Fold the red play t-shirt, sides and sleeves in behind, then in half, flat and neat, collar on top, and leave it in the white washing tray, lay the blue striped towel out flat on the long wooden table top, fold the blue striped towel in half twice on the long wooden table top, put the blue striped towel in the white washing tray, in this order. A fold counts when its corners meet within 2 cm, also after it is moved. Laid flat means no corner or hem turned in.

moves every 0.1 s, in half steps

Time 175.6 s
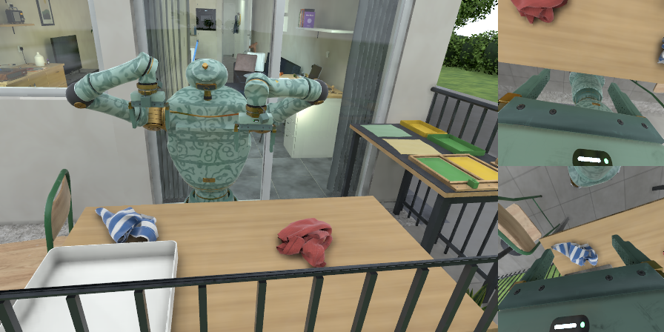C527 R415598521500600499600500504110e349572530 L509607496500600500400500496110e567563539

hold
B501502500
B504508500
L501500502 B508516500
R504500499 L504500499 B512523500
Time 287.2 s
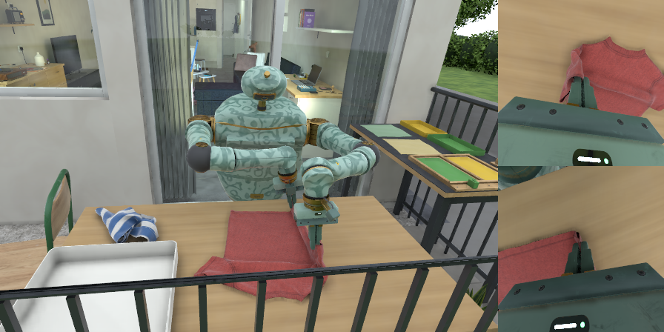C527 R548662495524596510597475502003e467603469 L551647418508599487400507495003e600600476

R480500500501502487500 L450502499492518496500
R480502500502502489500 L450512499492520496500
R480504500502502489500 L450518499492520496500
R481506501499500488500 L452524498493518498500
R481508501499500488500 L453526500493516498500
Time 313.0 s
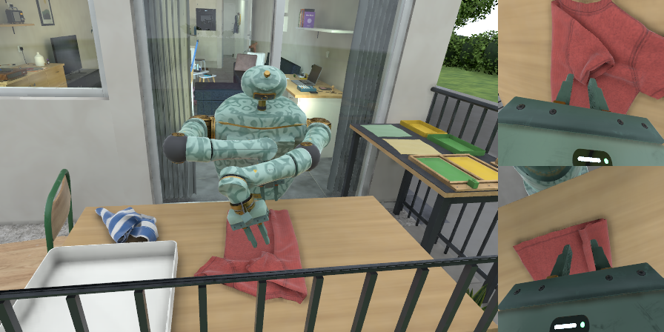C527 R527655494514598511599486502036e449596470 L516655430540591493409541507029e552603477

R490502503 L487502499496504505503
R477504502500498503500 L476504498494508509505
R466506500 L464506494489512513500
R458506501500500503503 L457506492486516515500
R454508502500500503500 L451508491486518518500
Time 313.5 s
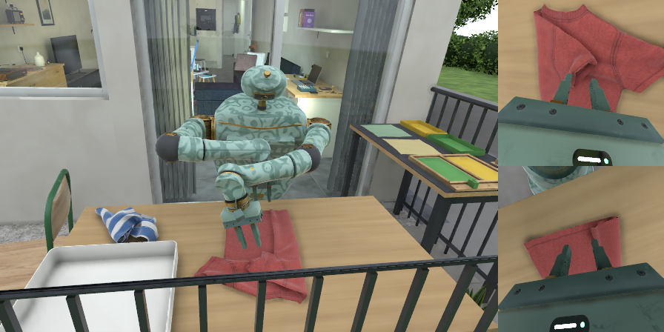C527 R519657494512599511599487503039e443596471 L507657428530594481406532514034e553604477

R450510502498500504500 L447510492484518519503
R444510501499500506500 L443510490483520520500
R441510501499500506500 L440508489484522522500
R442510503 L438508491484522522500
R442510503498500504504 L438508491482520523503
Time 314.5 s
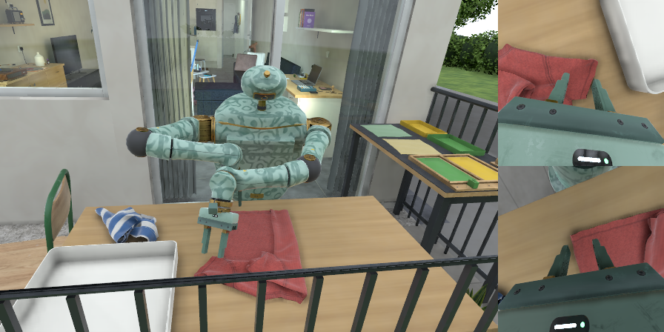C527 R491662494506599510600493503043e418596480 L478662424485587452409507541044e554614477

R476502501500498503503 L473502497493508510500
R486502501 L484500499495506506500
hold
hold
hold
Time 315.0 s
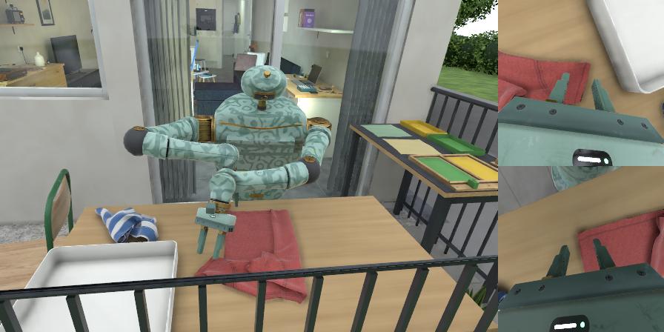C527 R489663494505599510600494504046e415596482 L475662423480584450410505544044e554615477

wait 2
R501504502 L498504501
R501512502 L496512501
R500518500 L494518499
R500520500 L494522499
R501522502 L494522499
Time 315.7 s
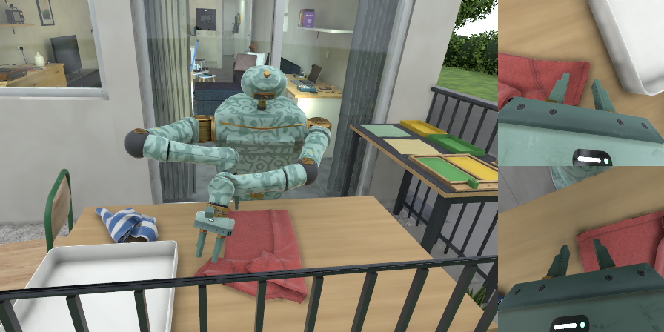C527 R489666494505599510600494504046e416598481 L474665423480585451410505544044e552617478

R500524503498500501500 L492524499
R501522502 L492524499
R501520502 L494522499
R501518502 L496518501
R498512501 L496514501
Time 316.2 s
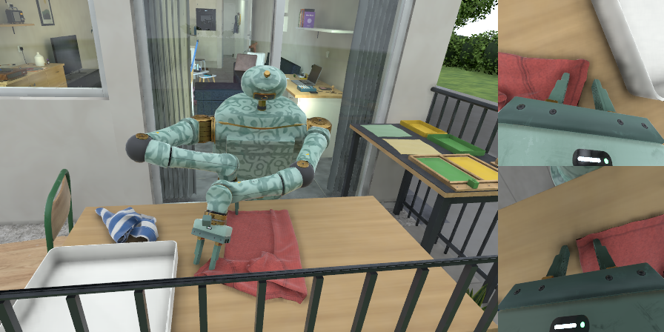C527 R489672494505599509600495504046e417602480 L472672422480585451410505544044e549621479

R498506501
hold
hold
R503502500500500500493 L502502499500500500493
R506502501502500499487 L505502496500500500487
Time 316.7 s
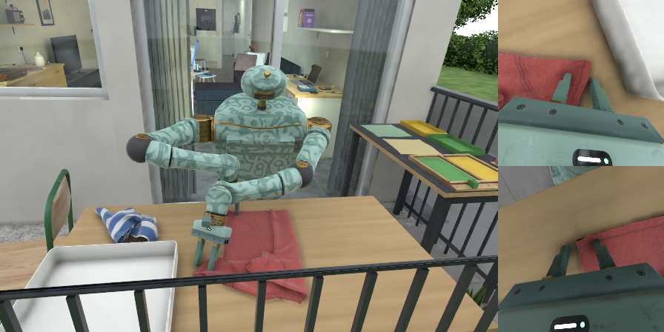C527 R489673494504600509600495504034e417602480 L472672422480584450410505544031e549621480

R508502501 L506502495
R508502501500500500493 L508502497500500500490
R508502501 L509502496500500500490
R508502501500500500490 L508502497502500499497
R508502501500500500490 L508502497
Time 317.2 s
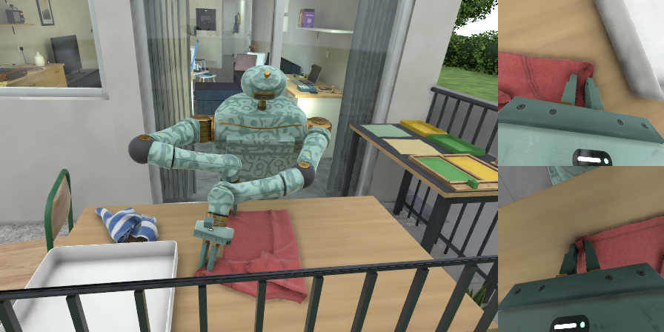C527 R491673494505600509600495504015e419602479 L474672421480585451410505544017e551621479

R508502501500502500496 L506502495500500500493
R508502501 L509502496
R508502501502500499492 L508502497500498500497
R507504500 L508502497
R507504500 L508502497500500500503
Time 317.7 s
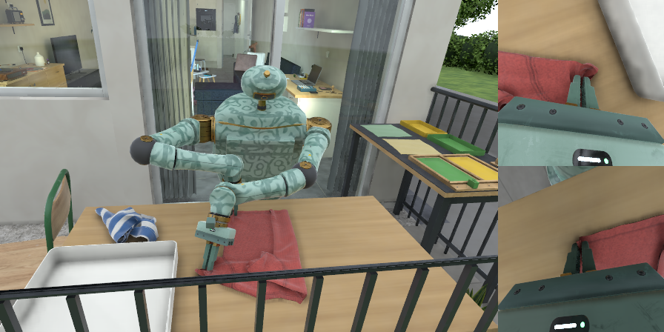C527 R493673494505599509600494503006e421602478 L475672421480584450410505544005e552621479

hold
hold
L502502499502500499497
hold
R501504502
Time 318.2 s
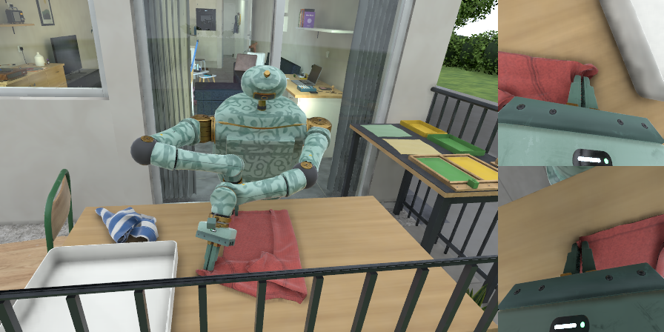C527 R494673494505599509600494503006e421603477 L476672420480585450410505544004e553621478

hold
hold
hold
L502502499501500502490
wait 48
R503498500 L504494499503498500500
R504492502500500503500 L510484500504496502500
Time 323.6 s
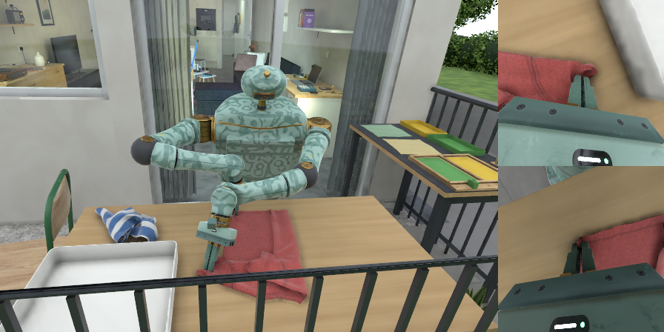C527 R494673494505599509600494504006e422602477 L476672420480585451410504544003e553621478

R506486501 L514472499504494502500e511478492
R507482502500500503495 L516464501507492502500e511474492
R507480502501500504500 L517460503510490503500
R508480501501500504500 L518462501510490503500
R510480500501500504500 L521460502508490504500
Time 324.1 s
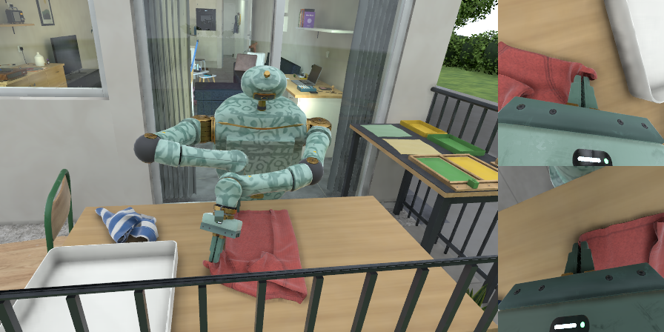C527 R495668495502600509600498504003e425599476 L481663420481588455407499537003e557615476

R510482503501498504500 L524462502509490506500
R511482502499498506500 L530464500511488505500
R516484501499500506500 L536466501512488506500
R520484503499500508500 L544464500512486509500
R522486503500500510500 L551464502513486511500
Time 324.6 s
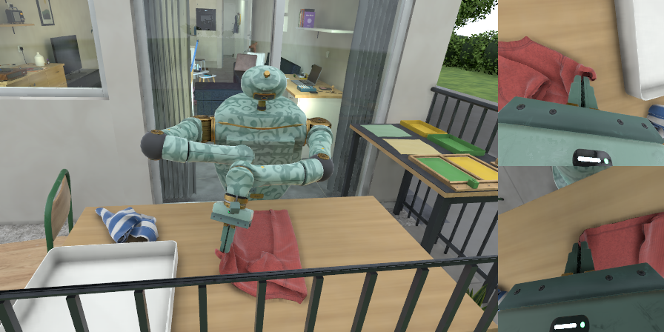C527 R499664495496600509600504504003e432595473 L489653420481590462404490526003e565611474

R524486502500498510500 L557466503514484509500
R526488501500498510500 L558470502514484509500
R527490503500498510500 L557476500513484511500
R525494504500500510500 L558484502512484513500
R522498503499500508500 L554496503511484515500
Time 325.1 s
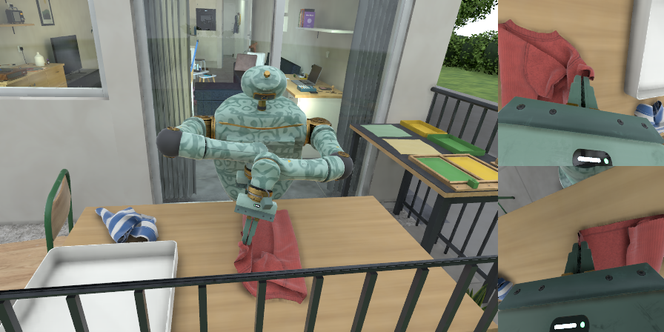C527 R506661495487599509599513505003e445592471 L505646420476592470403478510003e580609473

R522500503499498508500 L553506501509486513500
R522502503500498510500 L553512501509486513500
R522506503500500510500 L554518503508486514500
R521508502500500510500 L552522504506486515500
R521508502499498508500 L550524503506486515500
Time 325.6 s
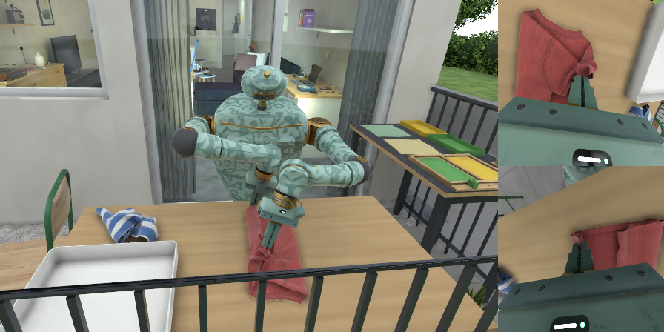C527 R512662496478597508597522506003e457591470 L519650421468591473406465495003e596614475

R518506501499498508500 L546524501506486515500
R515508504499500508500 L541524502505486514500
R515510504499500508500 L537528503502488513500
R514510502499498508500 L536528501499488513500
R512512503499498508500 L536530501499488513500
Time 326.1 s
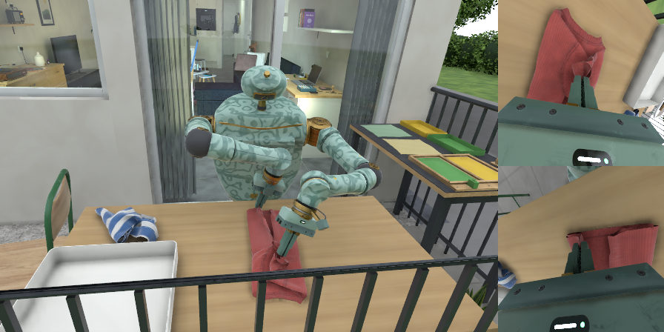C527 R516665496470595507595529507003e467591471 L530657421459587471413454483003e609622481

R511514502499500508500 L534534502499488513500
R511514502500500507500 L530534503499488513500
R510514503500500507500 L526530501501490512500
R507512502499498506500 L521524502500492510500
R506508501499498506500 L516520501499494506500
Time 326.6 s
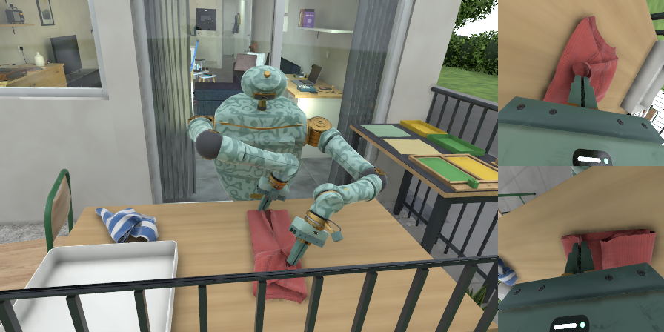C527 R519668496464593507593536507003e474593472 L537665421454582468420445475003e617629488

R504504502500500503500 L508510501500496503500
L501502502
hold
hold
R500498500500500500510 L501498502500500500510
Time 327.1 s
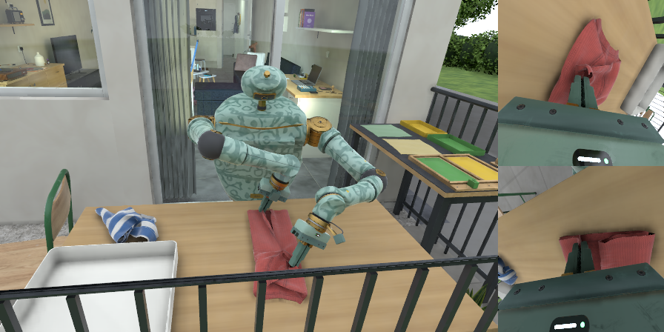C527 R519669496463592506593537507003e476593472 L539667421453581466422444473003e618630489

R501498502500500500506 L501498502498500501506
R504498502500500500511 L501496502498500501504
R506496501 L504496502500500500500
R506496501500500500511 L504496502500500500509
R506496501 L505496504
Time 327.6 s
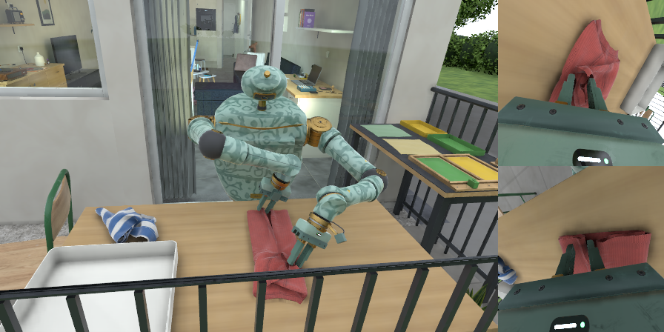C527 R520669496463592507593537507024e476593472 L540667421453581466422443474025e619630489

R508494501 L505494504
R508490501 L508492504
R508486501499500496505 L511488505500500500504
R510482500500500493500 L514484505
R510478500500502490500 L515482507
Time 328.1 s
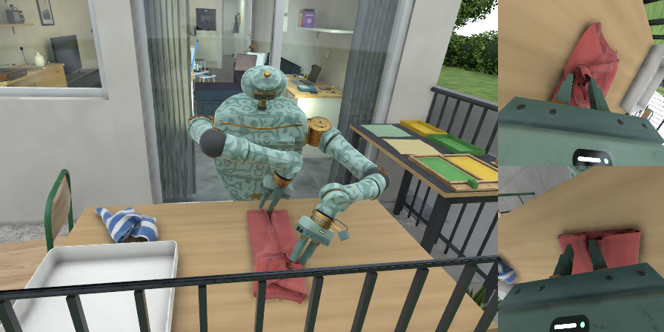C527 R523666496465593506594535507029e477592473 L542664422452581466422443474029e621629490

R512474499502502489500 L518480507
R512472499501502487503 L519478509502500499504
R512472499501500487500 L518478507
R510474500501500487500e479500495 L516480505500500500500
R508478501500500490500 L514484505
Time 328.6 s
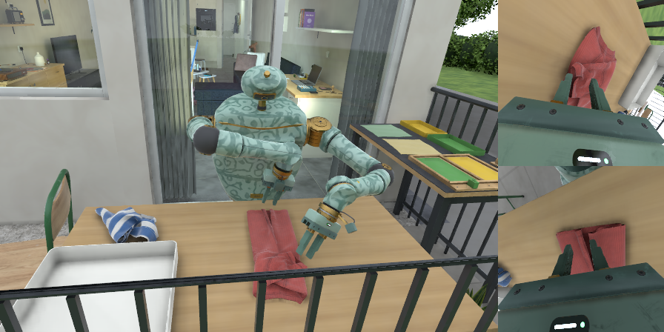C527 R526659496476597507597524506032e472590472 L547659424453581466422443473033e625626492

R506484501501502494500 L511488505
R503492500500502497500
R501496502499500498503 L501498502500500500503
hold
R500500500500500500500
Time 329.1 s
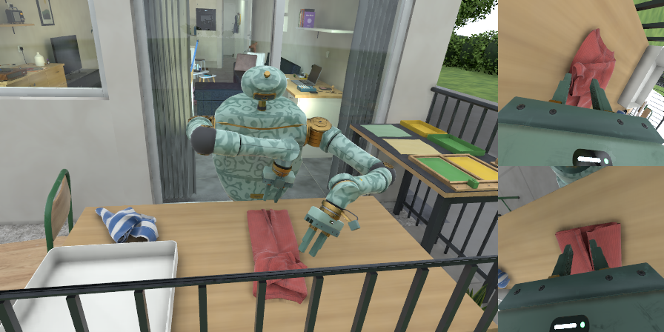C527 R527657496479598507598520506032e470589472 L548658424453581466422443473036e626625493

hold
hold
hold
hold
R500494503e502480506 L500492503
R500484503e505450516 L500482503e498484504
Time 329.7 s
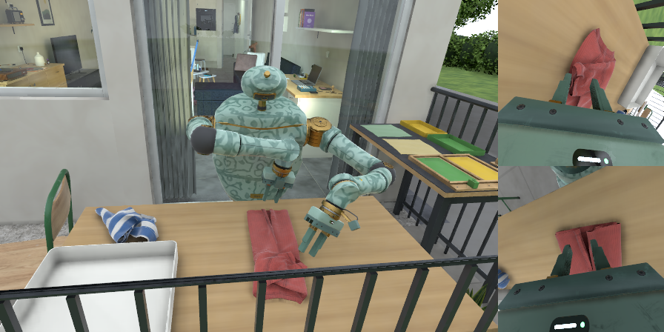C527 R527657496479597508598521506035e470588472 L548658424453581466422443473036e626625493

R500478503e505438521 L500476503e496482505
R500486500e506452518 L498486501e495492504
Re504476509
L502502499
hold
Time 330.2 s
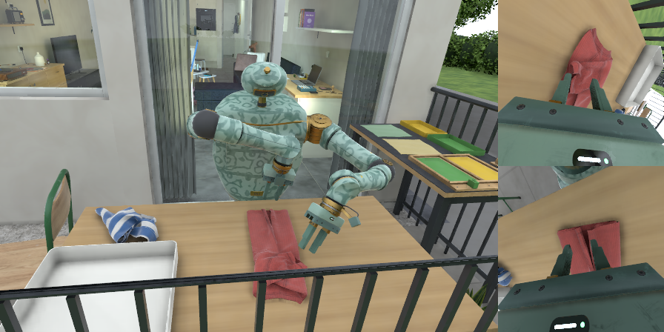C527 R527654496479597508598521506035e472578476 L548655424453581466422443473036e625623493

hold
hold
R500494503e501490504 L500492500e498496501
R500478503e501472512 L501476502e495482506
R500462503e499454518 L500460503e493466510
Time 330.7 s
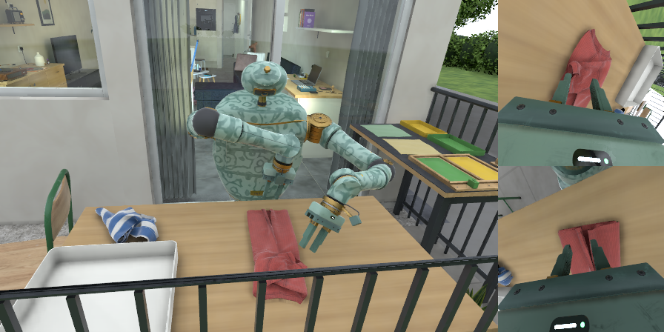C527 R527652496479597508598521506035e472575477 L549653424453581466422443473036e625621494

R500458503e500448520 L498456504e491458512
R500468500e499460516 L498468501e492466509
R500482497e499478508 Le494482505
R499496498e502494503
L500502500
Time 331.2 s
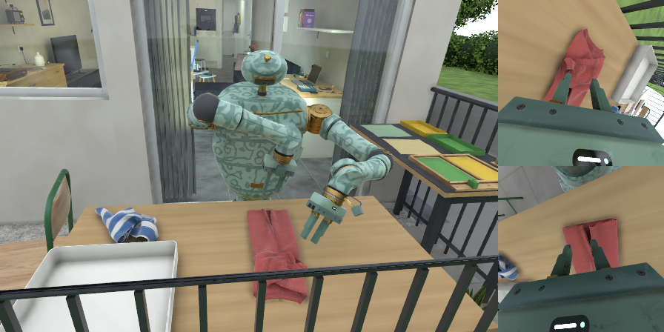C527 R527645496479597508598521506035e472567480 L548646424453581466422443473036e623614496

hold
hold
L500496503500502500500
R497500502499506498500 L502496509499506498500
R494502502498512497500 L505494516499512496500
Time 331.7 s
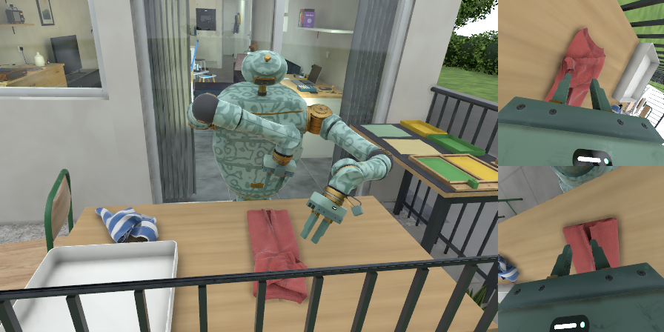C527 R526645496480598508598520502035e471567480 L549646425452582467421444476036e623614496

R490504500495516494500 L507494522498518494500
R487504499497520492500 L507494527498522494500
R486504501497524492500 L507492530498526494500
R486506501494526492500 L509490533498528491500
R486506501493528490500 L512492536498530491500
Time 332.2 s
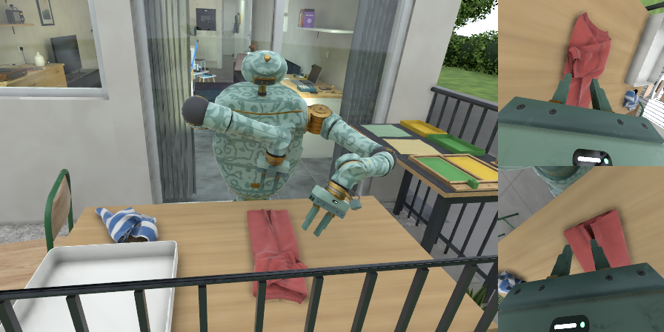C527 R523647496487599507598514484035e463568478 L551644432451584475415448493036e626613498

R486506501495530489500 L513492538498532491500
R484506499496530491500 L511492539498532491500
R484508499496530491500 L511492539497534490500
R484508499495532489500 L511492542497534490500
R486508501495532489500 L511492542497534490500
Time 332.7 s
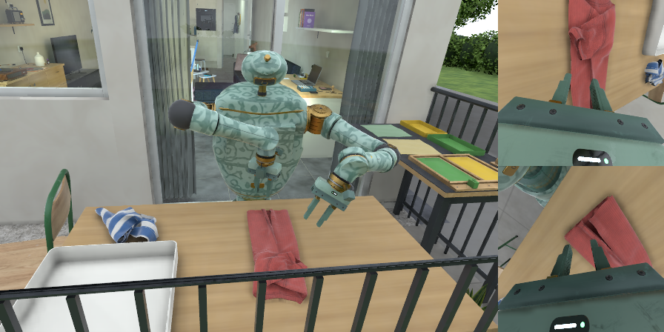C527 R519649495500600504589502454035e453571477 L554642443454588488413457524036e629610500

R487508499496530491500 L509494543497534490500
R490508500497530492500 L506494542497534490500
R492508499497530492500 L506496542496532491500
R494506502498528491500 L504498542496530491500
R497506502500526490500 L499500543497530492500
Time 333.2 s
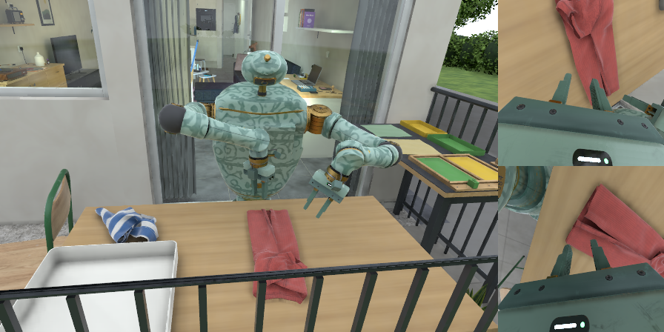C527 R517651495509600500573494432035e446575477 L556641454460591498421466551036e632608501

R498508501501524492500 L494504542495530494500
R500510500501526492500 L489508545491530494500
R500510500503528490503 L487512549488532494503
R500508503505528489500 L483516552488532494500
R500510503505526489504 L478520551488532494500
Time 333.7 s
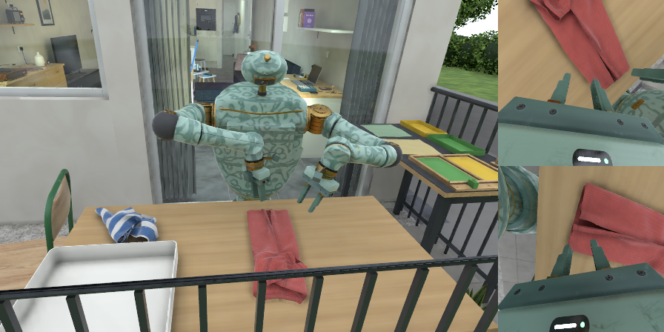C527 R517654495518598500553490415035e440580477 L552645467465594500438477574039e633610503

R500510503505526489500 L475522553488534497500
R500510503505528489505 L473524555488534497500
R501510502506528488500 L473526555485534496500e489528498
R501510502506526488500 L471524551485534496503e486530498
R500510500505524489500 L469524550486532498500
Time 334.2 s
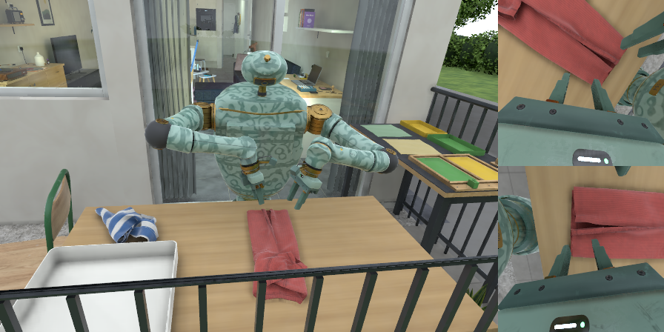C527 R517657495528596499529491405040e434588477 L545652481468595498464490593042e631616503

R500510503506524491500 L471526551486530498500
R500510503506522491500 L471526549486528498500
R501508502504520492503 L474522542488526497500
R500506500502518493500 L478520538490524497500
R500506500502516493500 L480516534492522499503
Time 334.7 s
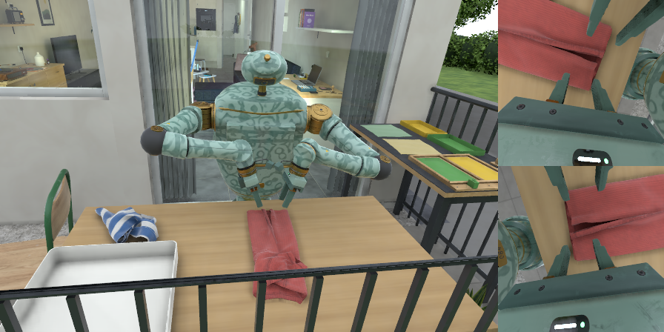C527 R517659495535594497509493401043e430594478 L538658493469595495488502599043e626622501

R501504502502512493500 L483512527492516499500
R500504503502510496500 L488510521494512499500
L492506513497508500500
R501500502502502499500
hold
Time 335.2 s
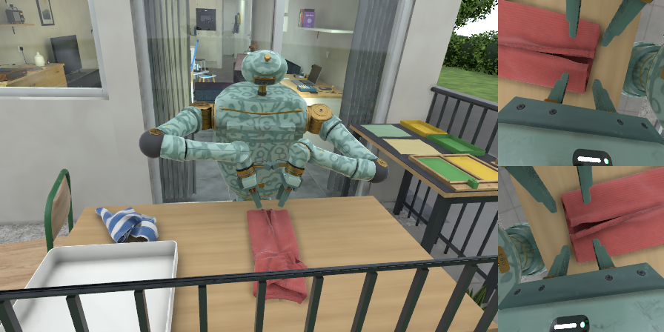C527 R517660496537593496503495400043e428597479 L536660496469595494496505600045e623625501

hold
R500506503498500501500 L501506502
R501514504 L501514504
R502520506497500500500 L500522507497500500500
R502524506 L498524507
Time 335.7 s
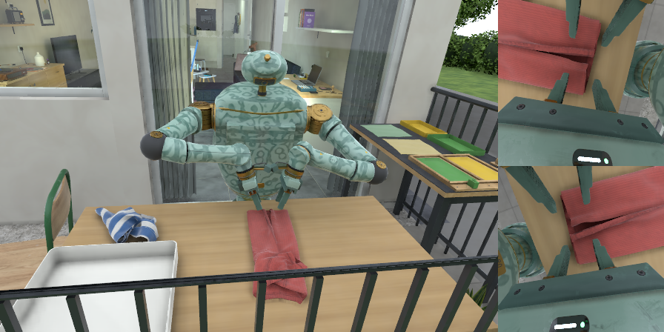C527 R517664496538593495503494400043e429599479 L536664497469595493495506600045e623627502

R502526509497500500500 L498526507497500500500
R503528508 L498528507
R503526508497500500500 L499528508497498500500
R503524508 L498526507e497528517
R500520507 L498520507
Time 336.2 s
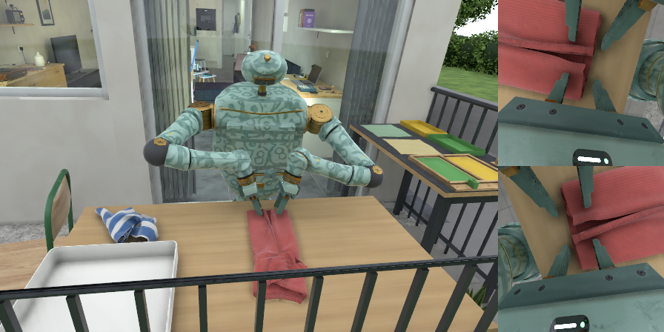C527 R518671498538592494503492400043e431604479 L535671499470595491495508600045e623634506

R501516504498502501500e508504497 L498516504498500501500
hold
hold
hold
R500504497500500500495 L500500497500500500493
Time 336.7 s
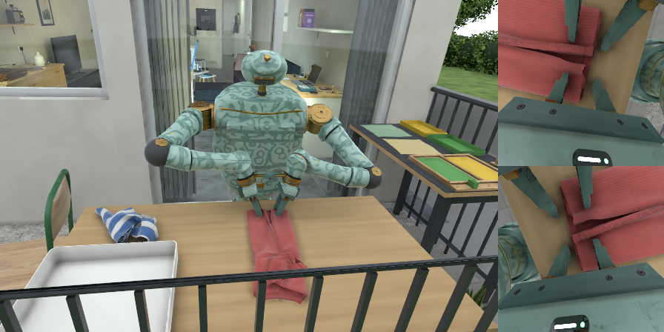C527 R518672498537593493502492400043e432604478 L535673499469595490495509600044e623636508

R501504494500500500489 L501500494500500500487
R500504493 L501498492
R500502493500500500490 L501498492500500500490
R500502490500500500490 L500500493500500500490
R500504493500500500494 L501500494500500500496
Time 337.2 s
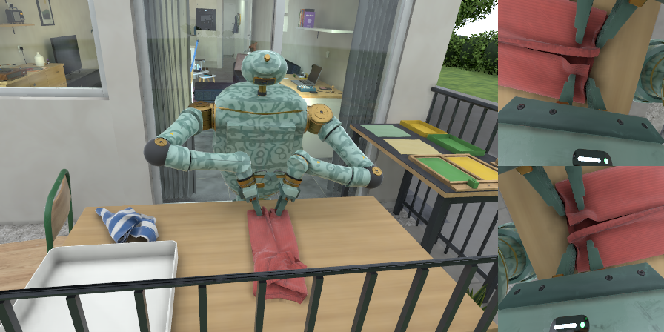C527 R518672497538592493503491400023e431604479 L535672497469595490495508600022e623635507

R500504493 L501500494
R500504493500500500493 L500500493500500500492
R500504490 L500500493
R498504491501500502495 L501500492499500498496
R498504491 L501500492
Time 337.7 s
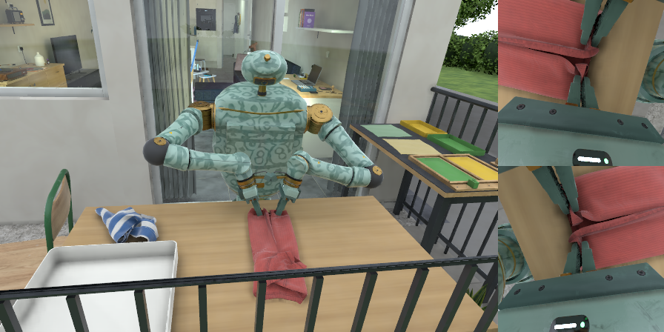C527 R518671494538592493503491400006e431604479 L535672495469595490495509599005e623635507

R498504491 L500500493500500500504
hold
L500500497500500500497
hold
R500504497500502500490
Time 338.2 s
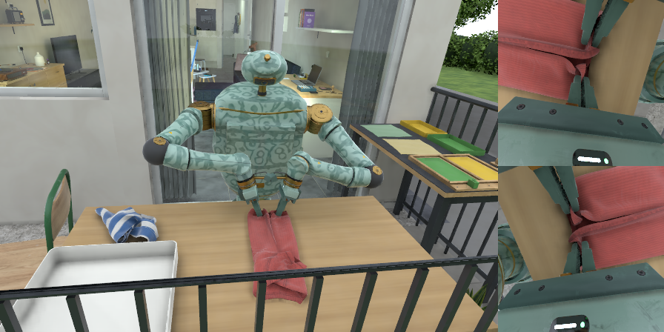C527 R518671494538592493503491400006e430603479 L535672494469595490495509599004e623634507

hold
R500504497500500500500
L500500500500500500490
R499504498
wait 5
R499494496 L500490497
R500482493501500502500 L501478494503500500500
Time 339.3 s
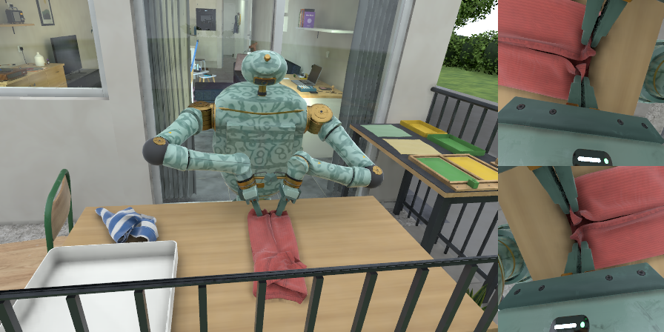C527 R518671493538592493502491400004e430603479 L535671494469595490495509599003e623634506

R501472492503500500500 L500470493
R501464492503500500500 L500464493503500500500
R500460490504500499500 L500460493504502499500
R502458489504498499500 L502460489
R501460484 L500460483503500500500
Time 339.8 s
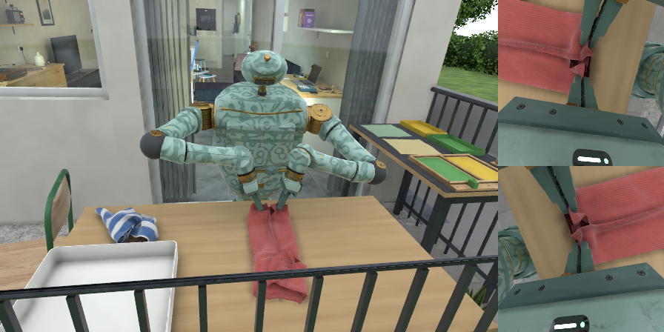C527 R519662491538593496503495400003e428597479 L535662491469595493496505600003e623626501

R501460477503500500500 L501458477503500500500
R500456470506500501500 L500456470504500499500
R500454466 L500456466504500499500
R500456463504498499500 L501456464504502499500
R501460464 L502460466503502500500
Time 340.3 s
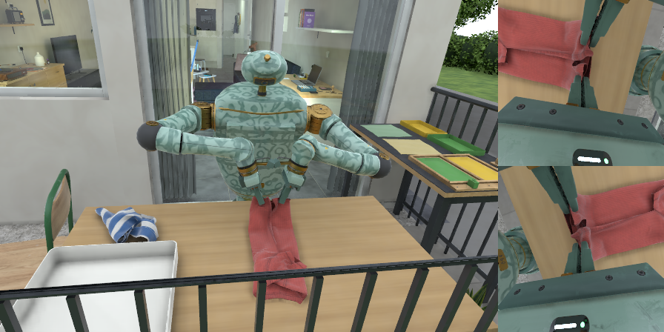C527 R519650483538593500504498400003e427590480 L535650483469595497496502600003e622617496

R500466470503500500500 L500466470503500500500e493484488
R501474477 L501474477
R501486487 L499486488
R500496497500500500500
R500500503
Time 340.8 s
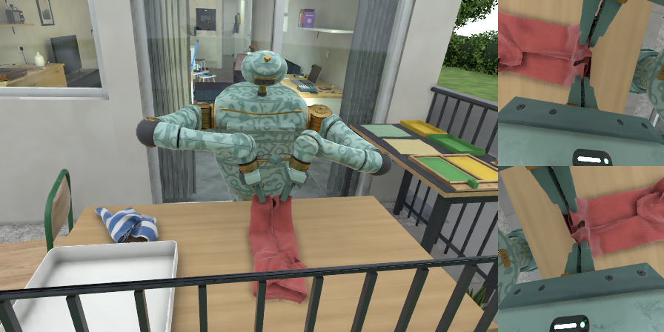C527 R519645477537593501504500400003e427587480 L535645478469595498496500600003e620614493

hold
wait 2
R500488483 L501488482
R499476461 L502476462
R500468443 L501468444
R501464434 L501464434
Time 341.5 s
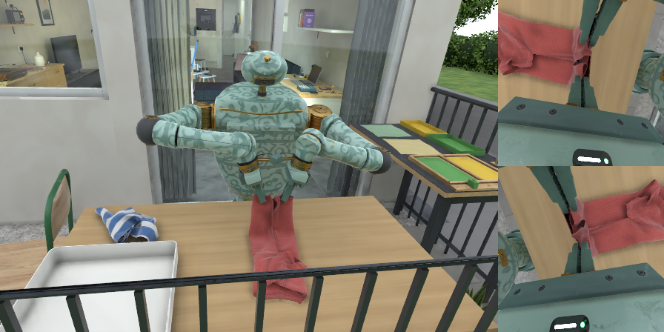C527 R519642472537593501504500400003e427586480 L536642473469595499496500600003e619611492

R501460427 L504460428500500500500
R502462424 L502460424
R501470427 L501470427
R501480430 L502480432
R501492437 L503492436e471502487
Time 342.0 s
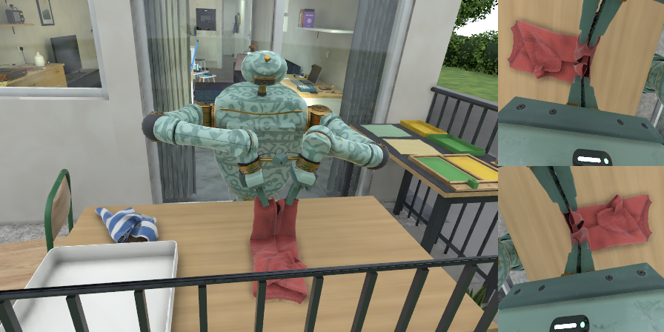C527 R520632451538593502504500400003e433582478 L536633451469595500497499600003e612604487

R500502443 L502502442
R499510444 L501510444497498500500
R499516444496502501500 L501514444
R498518447 L501518444496500501500
R499520448496500501500 L501522447494500499500
